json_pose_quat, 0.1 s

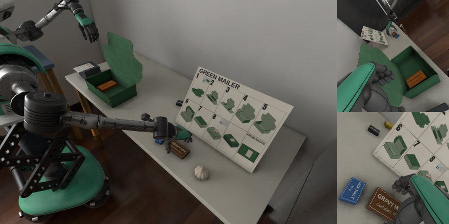R 419 -675 836, 1 0 -100, 100 3 1, 82, tips 15 -2 124, 21 95 125, 4 95 125, -13 95 121, -28 97 106. L 484 107 1074, 0 -7 -100, -2 100 -7, 63, tips 15 -8 125, 21 -86 125, 4 -86 125, -13 -86 121, -28 -88 109. Base. Camera 25 -1007 1477, 54 52 -66, 70 -71 1
{"right": {"position": [0.419, -0.675, 0.836], "rotation": [0.006, 0.695, 0.719, 0.003], "gripper": 0.082, "thumb": [0.015, -0.002, 0.124], "index": [0.021, 0.095, 0.125], "middle": [0.004, 0.095, 0.125], "ring": [-0.013, 0.095, 0.121], "little": [-0.028, 0.097, 0.106]}, "left": {"position": [0.484, 0.107, 1.074], "rotation": [0.000, -0.011, 0.999, -0.034], "gripper": 0.063, "thumb": [0.015, -0.008, 0.125], "index": [0.021, -0.086, 0.125], "middle": [0.004, -0.086, 0.125], "ring": [-0.013, -0.086, 0.121], "little": [-0.028, -0.088, 0.109]}, "base": [0.000, 0.000, 0.000]}

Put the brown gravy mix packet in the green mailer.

{"right": {"position": [0.418, -0.674, 0.815], "rotation": [0.006, 0.695, 0.719, 0.002], "ring": [-0.013, 0.096, 0.121], "little": [-0.027, 0.097, 0.106]}, "left": {"thumb": [0.015, -0.008, 0.124], "little": [-0.027, -0.088, 0.109]}}
